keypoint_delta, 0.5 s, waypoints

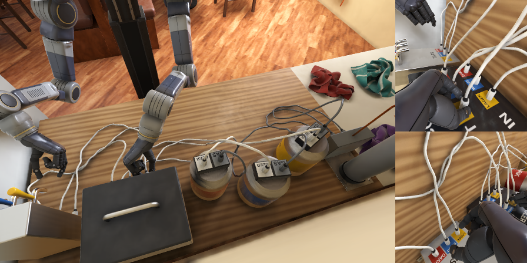R -470 608 210, -9 59 -80, 85 47 25, 21, tips 15 22 124, 15 72 125, 7 43 74, -10 41 66, -21 39 59. L -157 602 200, 27 73 -62, 96 -20 18, 3, tips 17 -34 124, 17 -59 125, 7 -45 62, -11 -44 55, -23 -42 51. Base. Camera 736, 0 85 52, 100 0 0

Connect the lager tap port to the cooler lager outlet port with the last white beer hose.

R501500500499500500499500500t501499500i500499500m500500500r500500500l501500499 L499500500501499500510497500t502471486i505528486m500500501r500500500l500500500 B500500500
